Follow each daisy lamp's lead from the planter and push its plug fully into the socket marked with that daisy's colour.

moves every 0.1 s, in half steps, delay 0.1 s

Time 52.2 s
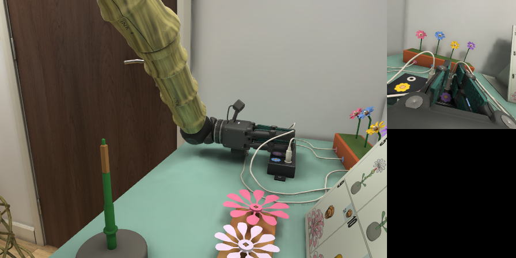C517 R556556411594502465465500406032e465472352

hold
R491498503
R468494512506500504500
R449488519519500510500
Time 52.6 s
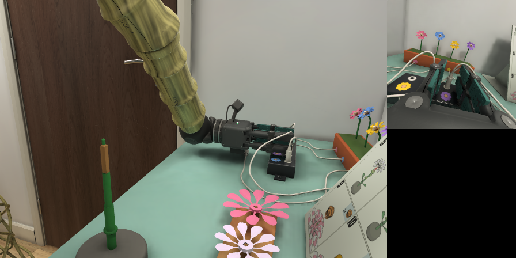C517 R553556412594504465465501406032e464471352

R446482522537504520500
R454478519551508528500
R468480516556512530500
R483486511557514532500e498502430
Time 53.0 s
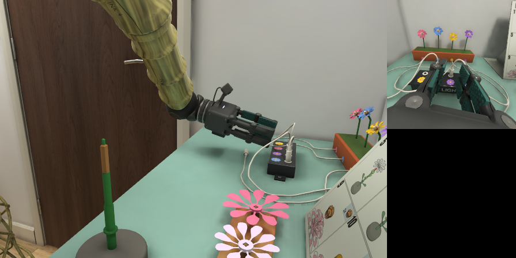C517 R543552416589532467458526413032e464468339

R490490508555518533500
R492492507553522534500
R492496507551526534500
R492502507549528535500
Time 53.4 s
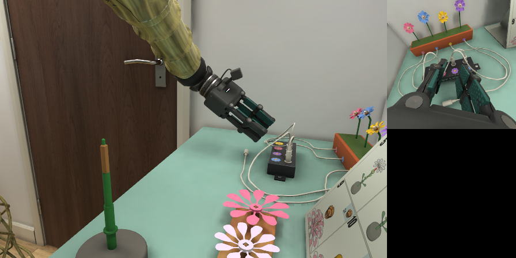C517 R541550418571565473436543436032e464472327

R492506507546530536500
R490510508544534537500
R490512508540536538500
R490514508535538538500
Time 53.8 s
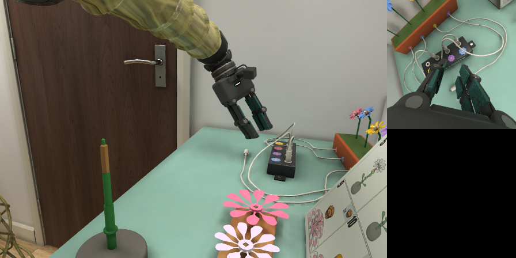C517 R539552420544588483412538470032e464481322

R490516508532540539500
R490518508528540541500
R492518507522538537500
R494514507518532532500
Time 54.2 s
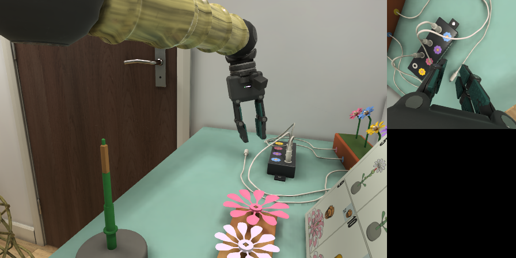C517 R537556422513599495401513504032e464490324

R493510505513522523500
R494508502506514515500
hold
R499500503501502502500
